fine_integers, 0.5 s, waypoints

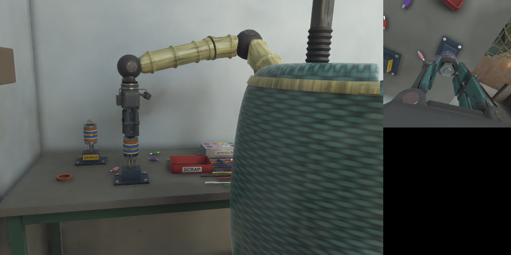R 704 -166 198, 0 0 -100, -81 59 0, 40. Base. Camera -58 634 433, 52 -83 -20, -85 -53 3
70430,-16554,19815,-14294,27967,2,4017,0,0,0

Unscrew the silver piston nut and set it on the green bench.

70441,-16488,19804,1949,31355,41,4017,1,0,0
